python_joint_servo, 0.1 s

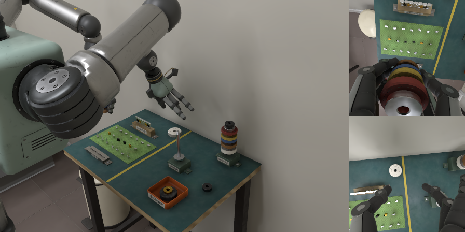R joints 110 -7 -126 81 -58 4 -88, 615 35 917, 35 -8 -93, -7 -100 6, 64, tips 0 -42 145, 23 102 129, 0 40 147, -23 102 129. L joints 118 41 -126 124 -65 9 -101, 436 208 938, -1 0 -100, 0 -100 0, 51, tips 0 33 145, 23 -26 146, 0 -36 147, -23 -27 146. Torso joints 732. Base. Camera -189 -775 1530, 62 61 -50, 68 -73 -5
right.servo_j([1.912, -0.123, -2.206, 1.421, -1.019, 0.063, -1.531])
right.gripper.move(0.064)
right.move_thumb(0.000, -0.042, 0.145)
right.move_index(0.023, 0.102, 0.129)
right.move_middle(0.000, 0.040, 0.147)
right.move_ring(-0.023, 0.102, 0.129)
left.servo_j([2.068, 0.710, -2.198, 2.171, -1.135, 0.154, -1.768])
left.gripper.move(0.051)
left.move_thumb(0.000, 0.033, 0.145)
left.move_index(0.023, -0.026, 0.146)
left.move_middle(0.000, -0.036, 0.147)
left.move_ring(-0.023, -0.027, 0.146)
torso.move(0.732)
base.move(0.000, 0.000, 0.000)

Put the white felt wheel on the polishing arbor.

right.servo_j([1.750, -0.152, -2.175, 1.229, -0.994, -0.014, -1.764])
right.gripper.move(0.063)
right.move_thumb(0.000, -0.041, 0.145)
right.move_index(0.023, 0.102, 0.130)
right.move_ring(-0.023, 0.103, 0.129)
left.servo_j([2.065, 0.709, -2.198, 2.171, -1.134, 0.152, -1.768])
left.gripper.move(0.037)
left.move_thumb(0.000, 0.003, 0.134)
left.move_index(0.023, -0.013, 0.142)
left.move_middle(0.000, -0.015, 0.142)
left.move_ring(-0.023, -0.012, 0.142)
torso.move(0.734)
